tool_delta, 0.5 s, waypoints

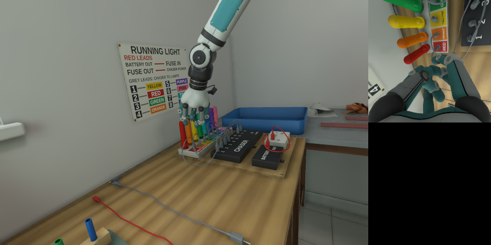R 4 171 647, -25 92 31, -23 25 -94, 23, tips 0 31 92, 20 -6 146, 10 -6 122, 7 -15 110, -20 -6 147. Base. Camera 319, -3 24 97, 99 13 0

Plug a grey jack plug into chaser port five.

R414595537505488438501t500497508i500500500m497497495r506497489l500500499 B500500500
